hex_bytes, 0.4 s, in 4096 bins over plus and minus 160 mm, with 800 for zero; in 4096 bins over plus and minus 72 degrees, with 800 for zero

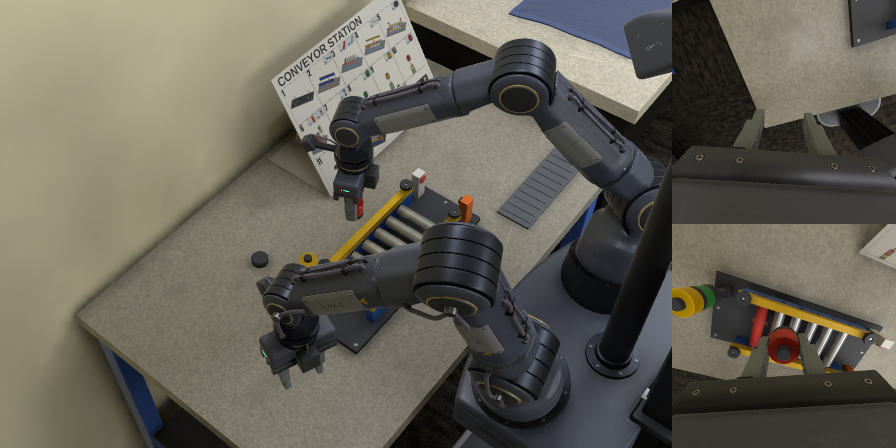R -5 1255 1075, 0 100 0, 28 0 96, 35. L -96 1231 702, -1 100 0, 88 0 48, 48. Base. Camera 1447, -3 77 64, 100 3 0

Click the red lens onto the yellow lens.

9D53CF6DC800800800FF07FF7FB802800800800905800800800
